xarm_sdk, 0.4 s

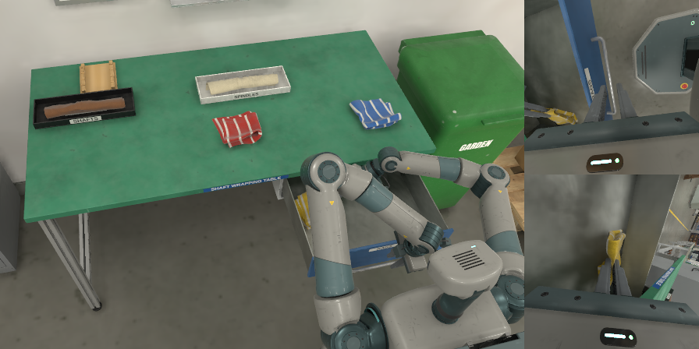R 609 78 772, 0 73 -68, 0 68 73, 6. L 307 -31 827, 24 0 -97, -97 1 -24, 24. Base. Camera -269 605 2195, 58 -18 -80, -24 -97 5
right.set_servo_cartesian([608.8, 77.8, 772.4, 133.1, 0.0, 179.9])
right.set_gripper_position(42)
left.set_servo_cartesian([306.7, -31.5, 826.5, -166.2, 0.1, -90.4])
left.set_gripper_position(158)
base.move(0.0, 0.0, 0.0)

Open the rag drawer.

right.set_servo_cartesian([611.7, 37.5, 746.3, 135.4, 0.0, 179.9])
right.set_gripper_position(47)
left.set_servo_cartesian([306.9, -31.6, 826.6, -166.2, 0.0, -90.3])
